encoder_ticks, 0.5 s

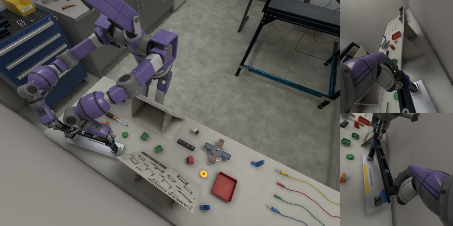R joints 96 26 -55 51 86 -74 -45, 656 -151 207, 0 0 -100, 49 87 0, 27, tips 15 25 124, 24 68 125, 6 67 125, -10 40 66. L joints 118 5 -113 45 90 -110 146, 589 151 207, 0 0 -100, 36 -93 0, 25, tips 16 -27 124, 24 -67 125, 6 -67 125, -10 -41 66. Torso joints 461. Base. Camera 725 619 1063, -45 -25 -85, -50 87 1
3141,2348,1422,2629,3031,1206,1539,27,15,25,124,24,68,125,6,67,125,-10,40,66,3393,2107,763,2557,3071,795,3705,25,16,-27,124,24,-67,125,6,-67,125,-10,-41,66,461,0,0,2048

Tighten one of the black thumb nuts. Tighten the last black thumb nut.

3115,2425,1322,2945,2639,1244,2423,7,17,48,117,22,56,122,6,54,120,-10,40,61,3484,2301,731,3013,2874,1030,3429,7,16,-46,118,22,-56,122,6,-56,121,-10,-41,60,461,0,0,2048
